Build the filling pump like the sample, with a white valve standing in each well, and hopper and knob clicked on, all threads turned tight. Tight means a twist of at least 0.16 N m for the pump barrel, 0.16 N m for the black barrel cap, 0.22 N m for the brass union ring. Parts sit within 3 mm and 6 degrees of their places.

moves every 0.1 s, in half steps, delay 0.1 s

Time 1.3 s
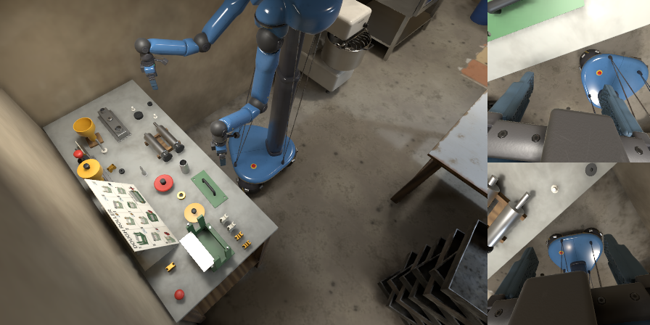C559 R381782544500600500479500598094e447746583 L476812444500600500479500598094e523779504

hold
B501500502
B503499509
R500500500 L500500500 B506498518
B509497527
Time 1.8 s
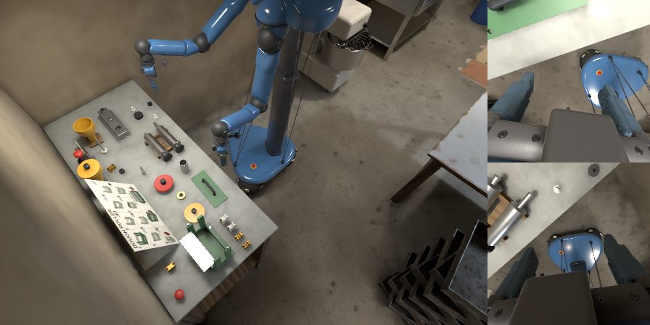C559 R381781541500600500477500597094e447746582 L478812443500600500477500597094e523779503

B512497535
B515496543
B518496550
B520495557
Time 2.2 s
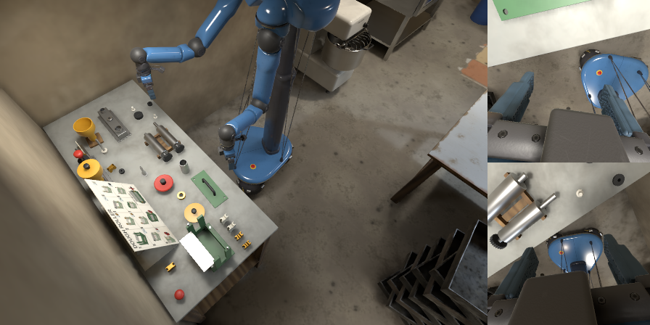C559 R380782520500600500464500593094e438746569 L488812436500600500464500593094e525779502

B522495563
B524495568
B525495572
B526494576
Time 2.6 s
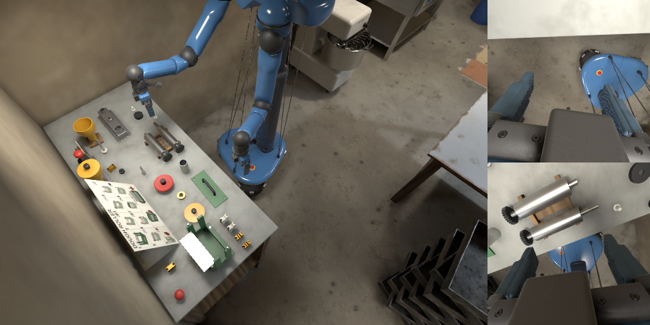C559 R383782487500600500445500584094e430746547 L507812428500600500445500584094e529779500

B527494578
B527494579
B527494579
B527494579
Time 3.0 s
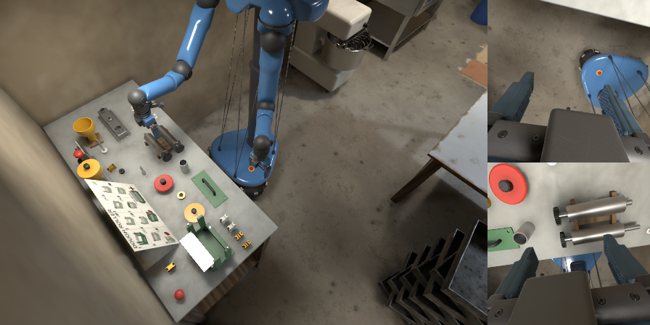C559 R395782451500600500427500568094e427746521 L530812424500600500426500568094e534779500

B527494577
B526494575
B525494572
B523495567
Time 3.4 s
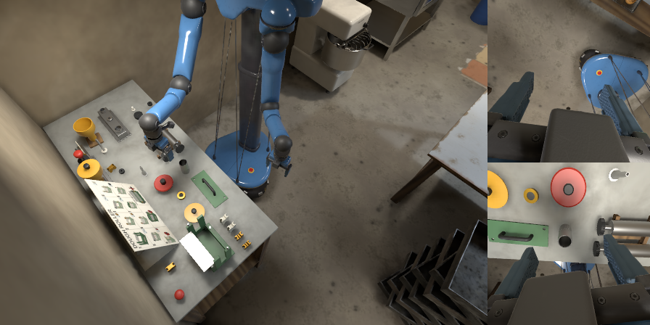C559 R415782421500600500413500549094e429746496 L552812425500600500413500549094e539779500

B521495561
B519495555
B517496548
B514497541
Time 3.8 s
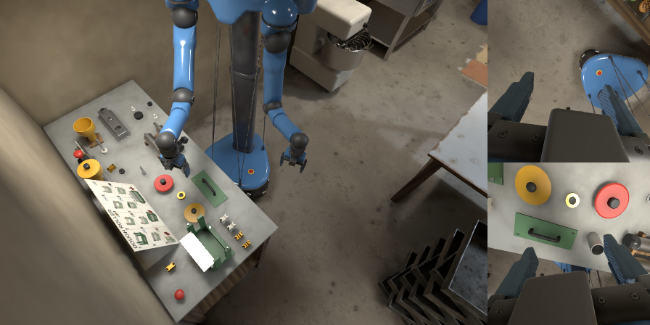C559 R434782401500600500406500533094e435746478 L568812430500600500406500533094e542779501

B511497533
B508497525
B505498516
hold
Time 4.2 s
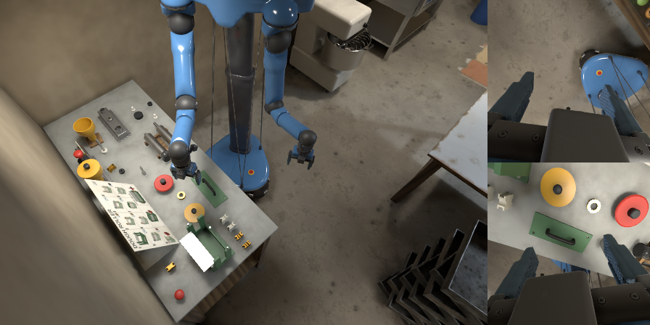C559 R444782393500600500403500525094e439746470 L576812433500600500403500525094e543779502

hold
hold
hold
hold
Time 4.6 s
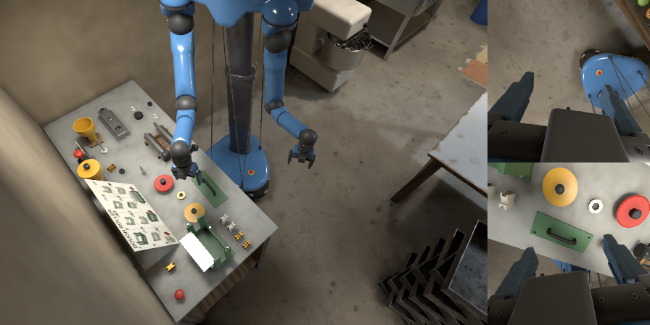C559 R444782394500600500403500525094e439746470 L576812433500600500403500525094e543779502

hold
R500502500 L500502500
R500514500e500514500 L500514500e500514500
R500528502e500530500 L500528502e500532500
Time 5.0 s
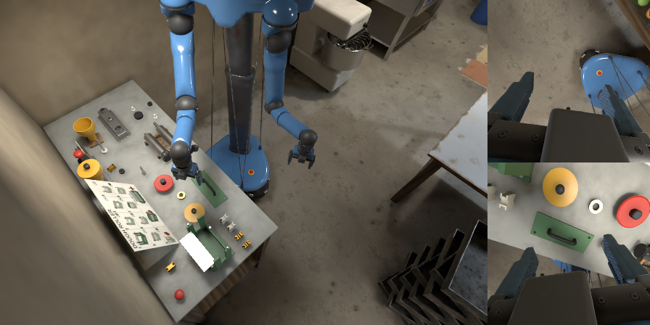C559 R444782393500600500403500525094e439746470 L576813433500600500403500525094e543779502

R500536502e500538500 L500536502e500540500
R500530500e500534500 L500532500e500534500
R500518498e500518500 L500518498e500520498
hold
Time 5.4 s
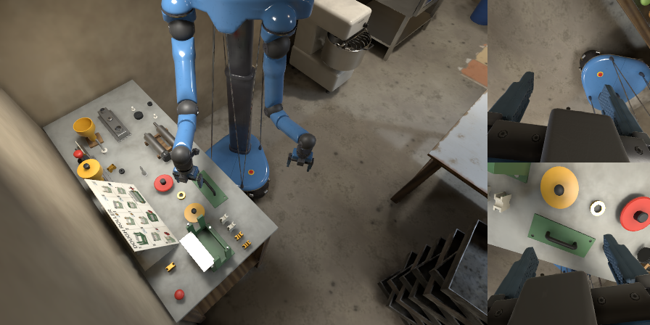C559 R444790393500600500403500525094e439754470 L576820433500600500403500525094e543787502

hold
hold
L500500502
R500500502500500500495
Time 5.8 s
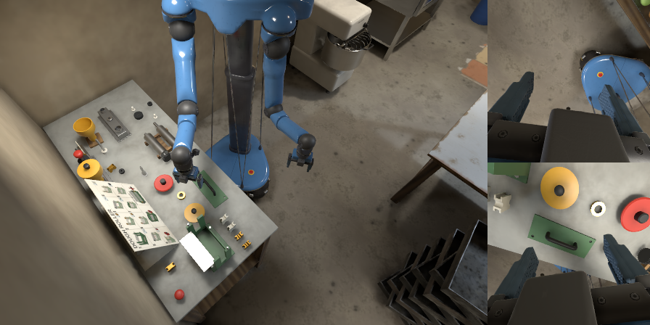C559 R444790394500600500403500525094e439754470 L576820433500600500403500525094e543787502

R493502507494502499500
R482506518484504499490
R466512539478506498500
R452516564476510500495
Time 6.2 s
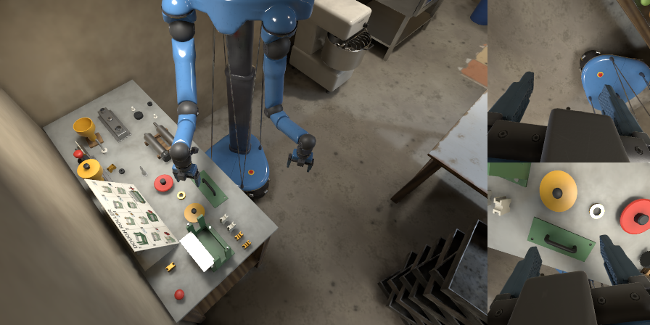C559 R441791396501600492404503527084e437759474 L576820433500600500403500525094e543787502

R443518577480514500500
R438520583486514501494
R436524583490516501500
R438524583494518499495
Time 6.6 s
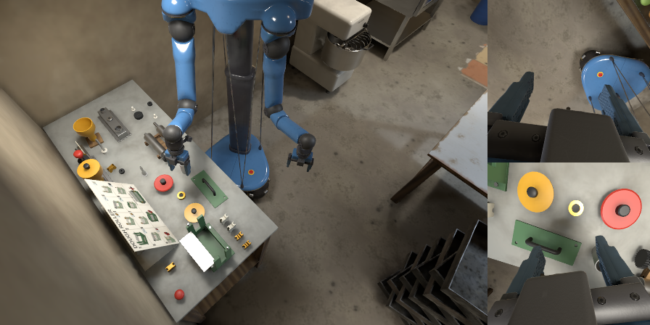C559 R426796416499597477408508537073e431778499 L576820433500600500403500525094e543787502

R438524583496518500500
R436522585498520500495
R436522587502522500500
R436524587504522500495
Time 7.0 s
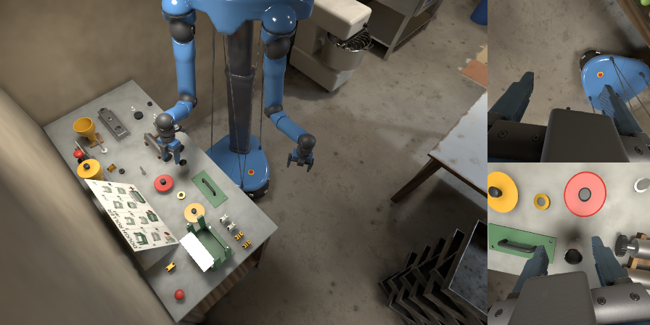C559 R414800432496597475413509549063e429783513 L576820433500600500403500525094e543787502

R438524587504524500500
R438522587504526500495
R438522587506528499500
R438524587506530497495
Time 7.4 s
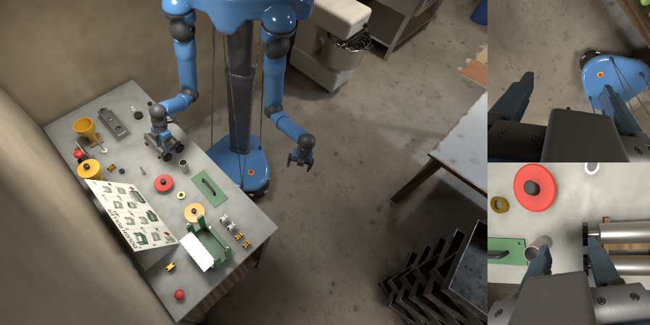C559 R399806454492597479426508567053e430787531 L576820433500600500403500525094e543787502

R436524587506532497500
R436524587508532499495
R438522585508534497500
R442522583506536497494
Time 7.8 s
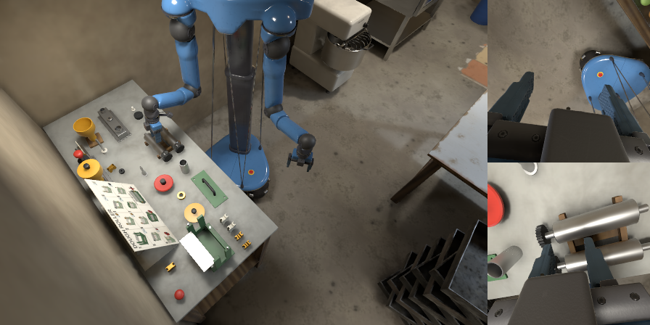C559 R385811474491599486445507584043e433788539 L576820433500600500403500525094e543787502

R443522579506536497500
R443520577506534497500
R445520577507534495500
R447520578507536495500
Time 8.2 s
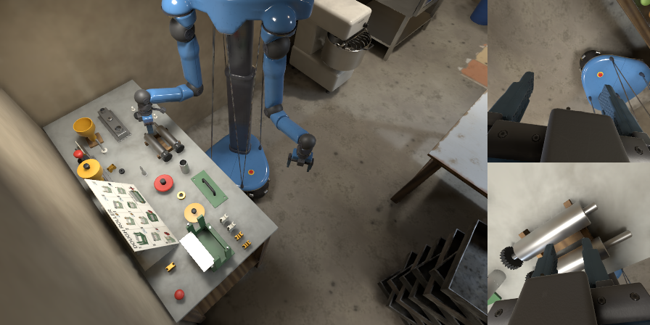C559 R373815491492599492470505595037e435787541 L576820433500600500403500525094e543787502

R445520575507536495500
R445520575505536494500
R443520577505536494500
R443520579505534494500
